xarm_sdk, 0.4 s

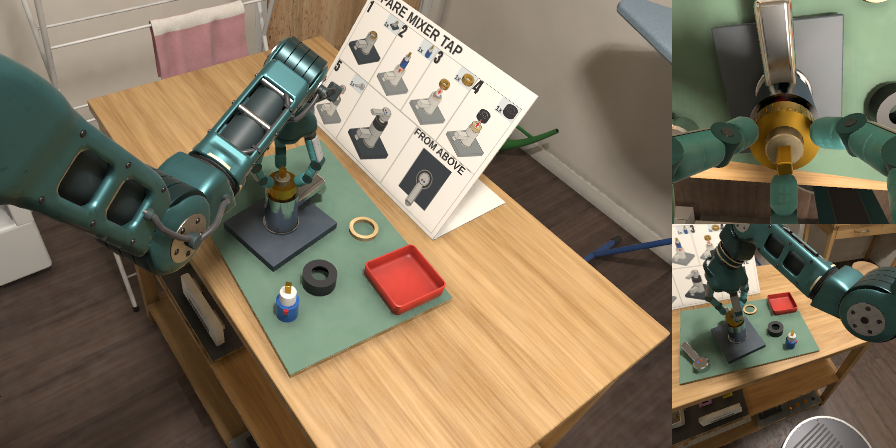R 547 121 144, -1 0 -100, -66 -75 1, 38, tips 0 -28 153, 24 14 152, -23 13 152. Base. Camera 24 -325 778, 57 36 -73, 62 -78 9
arm.set_servo_cartesian([547.4, 121.2, 143.7, 179.6, 0.2, -41.5])
arm.set_gripper_position(219)
arm.move_thumb(0.0, -27.5, 152.8)
arm.move_index(23.8, 13.8, 152.2)
arm.move_middle(-23.3, 13.4, 152.3)
base.move(0.0, 0.0, 0.0)

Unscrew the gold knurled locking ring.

arm.set_servo_cartesian([546.9, 121.0, 134.5, 179.9, 0.0, -28.3])
arm.set_gripper_position(215)
arm.move_index(24.0, 13.6, 152.0)
arm.move_middle(-22.9, 13.4, 152.2)
